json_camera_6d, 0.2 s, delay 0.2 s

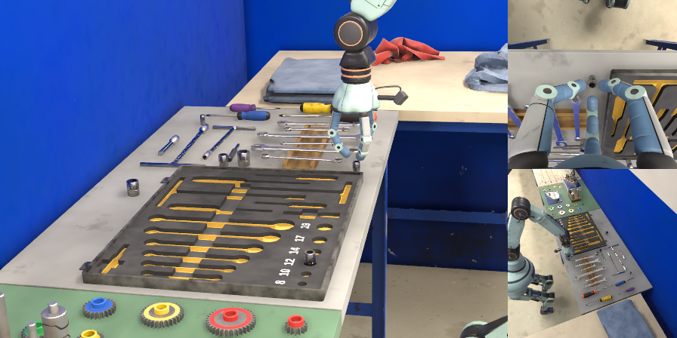R 211 -37 1744, 4 94 34, -68 28 -67, 23, tips 0 -20 146, 17 10 146, -16 10 146. Base. Camera 1423, -5 -94 -34
{"arm": {"position": [0.211, -0.037, 1.744], "rotation": [0.728, 0.203, -0.655, -0.684, 0.277, -0.675], "gripper": 0.023, "thumb": [0.000, -0.020, 0.146], "index": [0.017, 0.010, 0.146], "middle": [-0.016, 0.010, 0.146]}, "base": [0.000, 0.000, 0.000]}

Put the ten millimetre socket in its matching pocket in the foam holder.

{"arm": {"position": [0.211, -0.031, 1.746], "rotation": [0.728, 0.205, -0.654, -0.684, 0.281, -0.673], "gripper": 0.023, "thumb": [0.000, -0.019, 0.146], "index": [0.016, 0.010, 0.146], "middle": [-0.017, 0.010, 0.147]}, "base": [0.000, 0.000, 0.000]}
